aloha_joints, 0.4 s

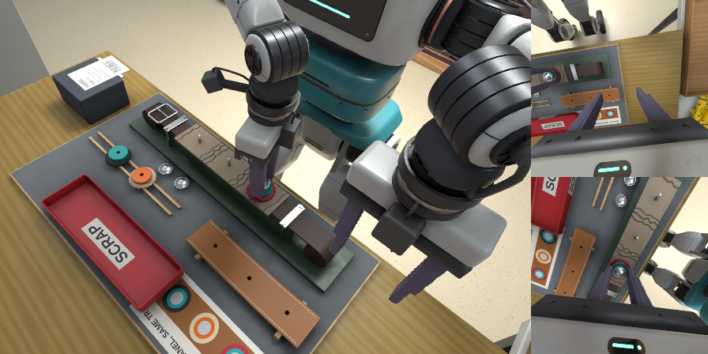R joints 124 -10 -121 83 -47 65 146, 403 86 104, 0 -1 -100, -96 -28 0, 35. L joints 107 54 -86 93 101 -106 38, 471 310 202, 0 0 -100, 3 100 0, 78. Torso joints 351. Base. Camera 703 304 602, -50 -35 -79, -65 76 7
[1.859, 0.948, -1.509, 1.618, 1.761, -1.852, 0.671, 0.61, 2.173, -0.168, -2.107, 1.440, -0.818, 1.137, 2.553, 0.27, 0.351, 0.000, 0.000, 0.000]

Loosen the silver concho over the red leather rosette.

[1.859, 0.948, -1.509, 1.618, 1.761, -1.852, 0.670, 0.61, 2.171, -0.168, -2.105, 1.440, -0.820, 1.138, 2.543, 0.15, 0.351, 0.000, 0.000, 0.000]
